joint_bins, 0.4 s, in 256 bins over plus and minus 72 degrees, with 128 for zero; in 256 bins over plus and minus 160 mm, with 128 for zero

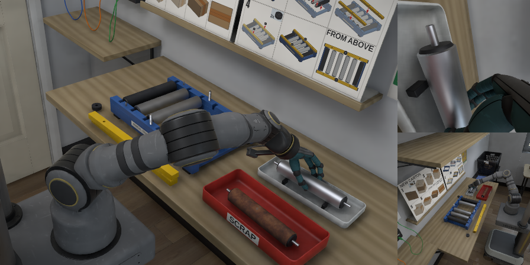R joints 65 53 63 99 -110 45 40, 570 -221 34, 1 -56 -83, 100 2 0, 33, tips 13 18 104, 17 63 105, 4 64 105. Torso joints 455. Base. Camera -259 -650 766, 58 59 -56, 74 -68 5

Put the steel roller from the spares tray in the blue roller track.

129 125 130 128 132 128 125 56 128 129 128 128 127 128 128 127 128 128 128 128 128
